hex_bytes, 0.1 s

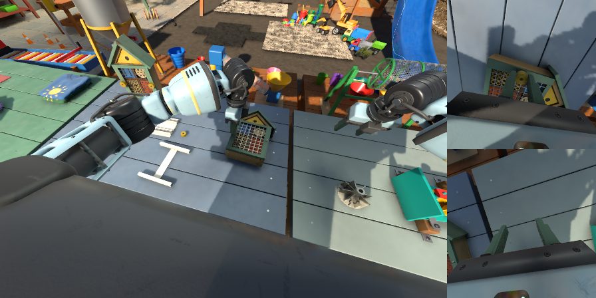R 436 394 347, 12 94 33, 95 -1 -32, 59. L 40 436 394, 0 100 -1, 24 1 97, 23. Base. Head 15 56. Camera 532, 0 83 56, 100 0 0

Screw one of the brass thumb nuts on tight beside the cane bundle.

8008008008008008007677FF8078127F67F97E4FF4800800800800800
